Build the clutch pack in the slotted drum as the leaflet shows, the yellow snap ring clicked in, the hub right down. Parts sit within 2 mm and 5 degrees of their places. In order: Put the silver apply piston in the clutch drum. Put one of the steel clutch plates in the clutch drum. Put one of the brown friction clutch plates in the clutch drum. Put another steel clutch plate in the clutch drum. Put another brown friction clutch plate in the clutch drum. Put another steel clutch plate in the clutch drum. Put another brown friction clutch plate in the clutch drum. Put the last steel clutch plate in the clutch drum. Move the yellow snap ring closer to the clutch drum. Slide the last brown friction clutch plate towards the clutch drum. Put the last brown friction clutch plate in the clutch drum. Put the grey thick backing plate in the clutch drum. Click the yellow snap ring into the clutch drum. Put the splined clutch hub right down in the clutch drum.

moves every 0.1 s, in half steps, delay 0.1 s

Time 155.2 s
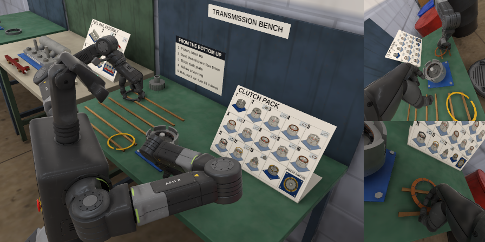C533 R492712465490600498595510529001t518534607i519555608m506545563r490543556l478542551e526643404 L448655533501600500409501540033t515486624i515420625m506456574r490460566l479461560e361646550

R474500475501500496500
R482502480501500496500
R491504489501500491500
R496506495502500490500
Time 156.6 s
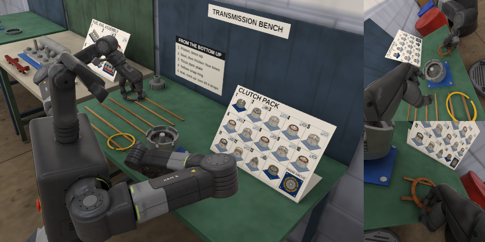C533 R487713461500600500596500529001t518534607i519555609m506545563r490543556l478542551e524644409 L448655533501600500408501540023t515480624i516427625m506456573r490460565l478461559e361646550

Rt500497500i499503500 Lm500500501r500500501l500500501
Rt500494500i499509499m500499504r500498504l500499503 Lm500500501
Rt499489500i498513499m500498507r500499503 Lt500502500
Rt499490500i499513499m500498508r500498507l501498506 Ll501500500
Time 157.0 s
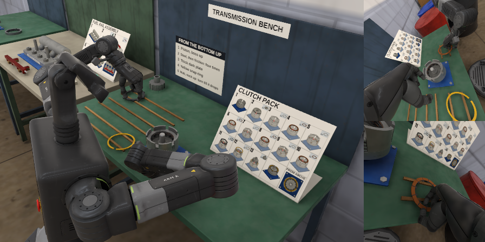C533 R487713461500600500596500529008t518529607i518561608m506544565r490542558l478541552e524644409 L448655533501600500408501540029t515483624i515423625m506456574r490460566l478461559e361646550

Rt499495500i499508500m500500506l500499504
Rm500501505r500500504l500500503
R499494497r500500502l500500502 L506500495
R499482497r500500502 L512504489502502501500
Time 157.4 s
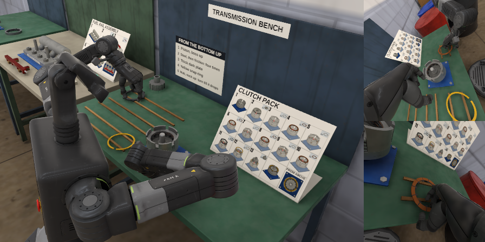C533 R487713461500600500596500529020t517522607i517571608m506543573r490541563l478540557e524644409 L448655533501600500408501540030t515484624i515422625m506456574r490460566l479461559e361646550

R508462498 L528514478502504501500
R521440498500498500500r500500502l501500501 L548522465500506500500
R543432494500496500500 L567532452500508500500
R572434491500494500500 L580538444500508500500
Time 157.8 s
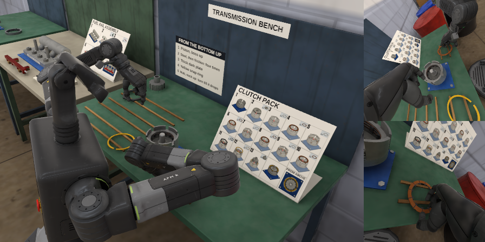C533 R490705461500600500595500530020t517522607i517571608m506544574r490541566l479540559e526637403 L455659528500600500410500543030t515484624i515422625m506456574r490460566l479461559e370646553

R593442492502492501500l500499501 L587542438500510500500e587504529
R602448490502490501500 L587542438500510500500e592502522
R601450485500490500500 L585542437501510498500
R597450479501490498500 L582544435501510498500
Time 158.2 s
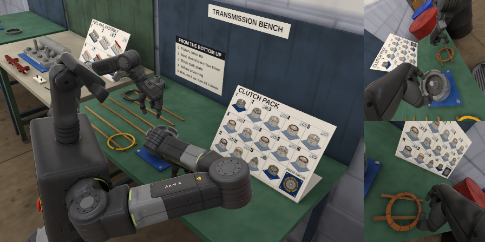C533 R509693459499600500594501535020t517522607i517571608m506544574r490541566l479539560e529631383 L473668516499600500413499549030t515484624i515422625m506456574r490460566l479461559e389647558

R583448460501490498500 L574544428501510498500
R562450436501490498500 L563544420500510500500
R540450414501490498500 L550542410498508499500
R528452400500490500500 L540544404499508497500e587516487
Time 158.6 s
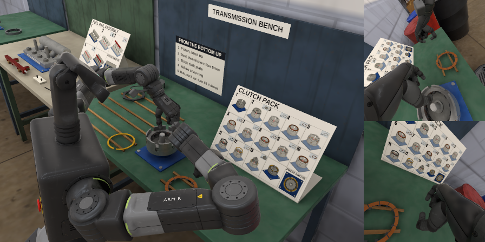C533 R524684450500600500591500542020t517522607i517571608m506544574r490541566l479539560e527629361 L488678501499600500417499555030t515484624i515422625m506456574r490460566l479461559e410651558

R520452397500492500500 L534546402501510498500e587514483
R521452396500492500500 L531550402501510498500e589518477
R522452398500490500500 L530552407500510500500e585524472
R522452398500490500500 L531554410498510499500e583528465
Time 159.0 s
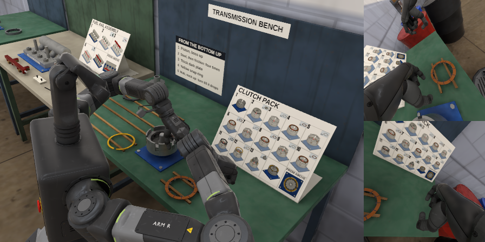C533 R530674429500600501588500548020t517522607i517571608m506544574r490541566l479539560e517631335 L495688482499600500421499561030t515484624i515422625m506456574r490460566l479461559e428654554

R519452399500490500500 L527550422499508497500
R519454399499492502500 L519548438499506497500
R518452400499492502500 L511540459
R518454403498490499500 L504530481500502500500
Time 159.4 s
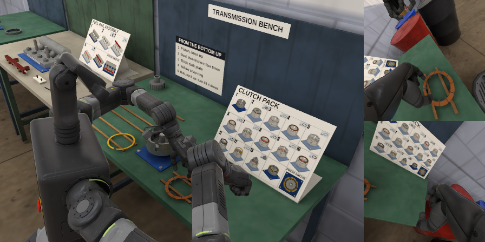C533 R534665408500600501585500553020t517522607i517571608m506544574r490541566l479539560e503637317 L501698467500600500424500565030t515484624i515422625m506456574r490460566l479461559e440660547

R517456412498492499500 L501518496
R514464427498494499500
R510472446500494500500
R508482464
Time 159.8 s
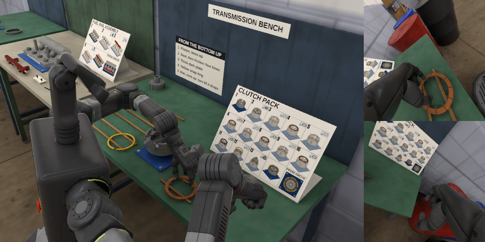C533 R538657391500600501582499558020t517522607i517571608m506544574r490541566l479539560e494642309 L501702465499600500424499566030t515484624i515422625m506456574r490460566l479461559e441661547

R504490481
R499494494
hold
hold
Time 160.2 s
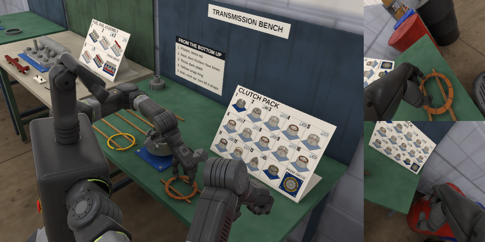C533 R539655387500600501581500559020t517522607i517571608m506544574r490541566l479539560e493643308 L501702465499600500424499566030t515484624i515422625m506456574r490460566l479461559e441661547

hold
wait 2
R495498504 L496498502
hold
L498500503
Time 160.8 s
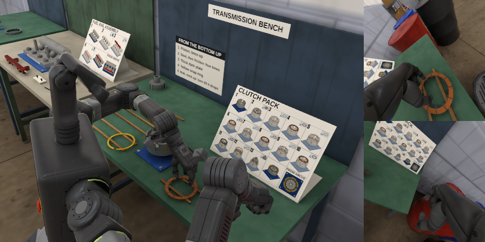C533 R539655388500600501581500559020t517522607i517571608m506544574r490541566l479539560e493643308 L501702465500600500424499566030t515484624i515422625m506456574r490460566l479461559e441661547

L498500503
hold
hold
L496506499
L493518500498502499500
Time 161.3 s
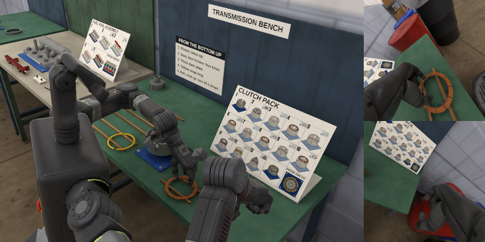C533 R539655388500600501581500559020t517522607i517571608m506544574r490541566l479539560e493643308 L501702465500600500424499566030t515484624i515422625m506456574r490460566l479461559e440662547

L492534502
L492542502500502500500
L494536501
L497524501
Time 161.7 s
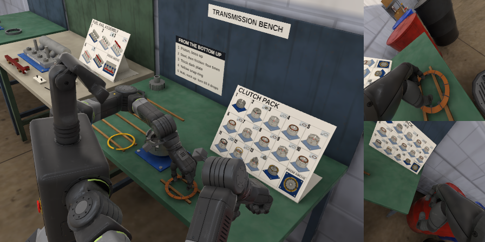C533 R538655388500600501581500559020t517522607i517571608m506544574r490541566l479539560e493643308 L499709465500600500425500567030t515484624i515422625m506456574r490460566l479461559e439666547

hold
hold
hold
Lt498517500i501485500m499503490r500503493l500501495
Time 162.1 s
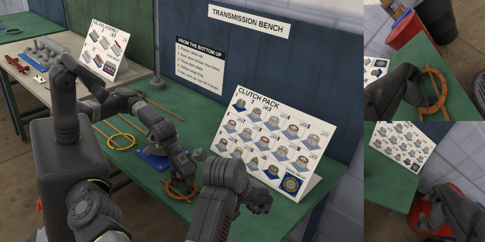C533 R539655388500600501581500559020t517522607i517571608m506544574r490541566l479539560e493643308 L500711465500600500425500567030t515484624i515422625m506456574r490460566l479461559e438667547

Lt497522500i503484500
Lt497519500i504484500r500502494
Lt497517498i506484499
Lt496525494i508479497
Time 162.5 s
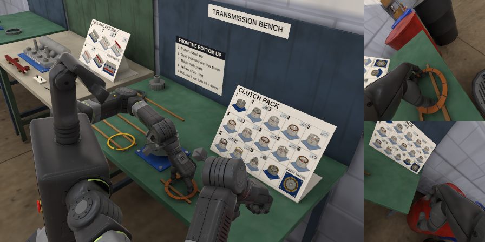C533 R539655388500600501581500559020t517522607i517571608m506544574r490541566l479539560e493643308 L500711465500600500425500567042t513494626i519414626m505459564r490463559l479462554e438667547

Lt496535488i508479496
Li506479496
Li502478496
Li496478497
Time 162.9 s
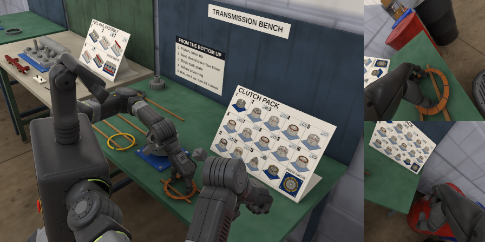C533 R539655388500600501581500559020t517522607i517571608m506544574r490541566l479539560e493643308 L500711465500600500425500567045t512499626i523419626m505459564r490462559l479462554e438667547

hold
L498502503
hold
hold
L499494504
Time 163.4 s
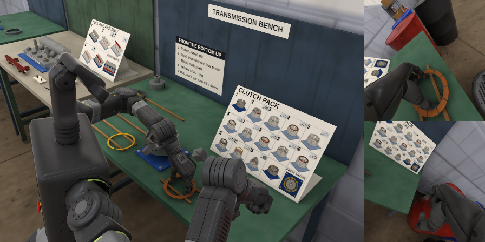C533 R538655388500600501581500559020t517522607i517571608m506544574r490541566l479539560e493643308 L499711465500600499426500567046t511501626i519421626m505459564r490462559l479462554e438667547

L498482506
L496460512500502500500
L491442520500506500500
L485426536500508500500
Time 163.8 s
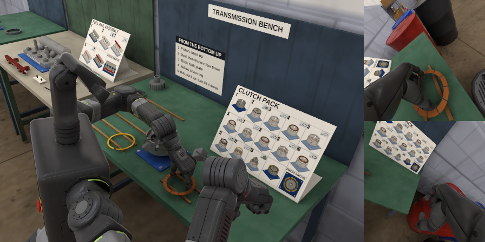C533 R539655388500600501581500559020t517522607i517571608m506544574r490541566l479539560e493643308 L499704467500600500427500568046t511501625i519421626m505459564r490462559l479462554e437663549

L479418551500512500500
L474416562500514500500e448452530
L471420570500514500500e442458528
L469436580500514500500e434472525
